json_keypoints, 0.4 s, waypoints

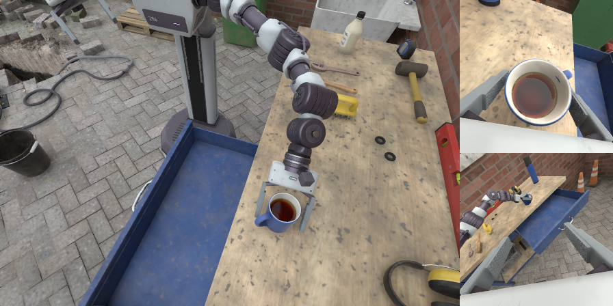R 462 -6 1197, 42 79 -46, 82 -54 -19, 104. L 713 604 953, 77 2 -64, 2 -100 0, 104. Camera 939 534 1537, -53 -16 -83, -32 95 2
{"right": {"points": [412.6, -100.4, 1251.7, 411.6, 27.5, 1208.5, 513.1, -39.8, 1185.0]}, "left": {"points": [621.1, 602.2, 1029.6, 714.5, 542.4, 952.6, 711.8, 666.3, 952.7]}}

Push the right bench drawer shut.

{"right": {"points": [412.2, -100.4, 1252.0, 411.3, 27.6, 1208.8, 512.8, -39.7, 1185.3]}, "left": {"points": [580.2, 600.0, 1072.5, 673.2, 540.2, 994.9, 671.2, 664.2, 996.1]}}
